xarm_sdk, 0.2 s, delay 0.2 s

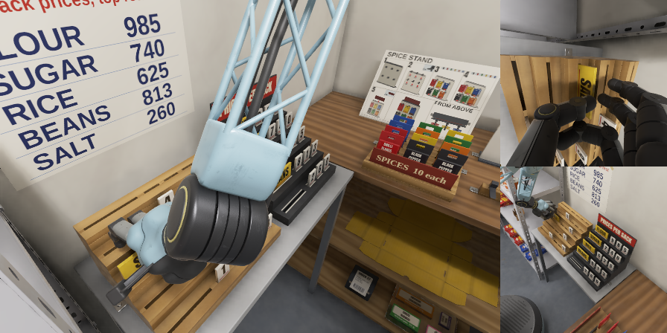R 726 -9 943, 62 -18 -77, 73 -22 64, 4, tips 0 9 163, 30 51 178, 0 36 178, -30 -25 119. Camera 456 195 1364, 29 -74 -61, -93 -37 1
arm.set_servo_cartesian([726.1, -9.3, 943.2, 140.0, -0.3, 73.8])
arm.set_gripper_position(20)
arm.move_thumb(0.0, 9.4, 162.9)
arm.move_index(30.3, 50.6, 178.0)
arm.move_middle(0.0, 36.3, 178.3)
arm.move_ring(-30.3, -25.3, 119.2)

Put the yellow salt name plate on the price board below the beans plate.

arm.set_servo_cartesian([727.9, -9.4, 924.3, 140.0, -0.3, 73.8])
arm.set_gripper_position(19)
arm.move_thumb(0.0, 9.2, 162.9)
arm.move_index(30.3, 50.9, 177.8)
arm.move_middle(0.0, 36.4, 178.3)
arm.move_ring(-30.3, -25.2, 119.1)
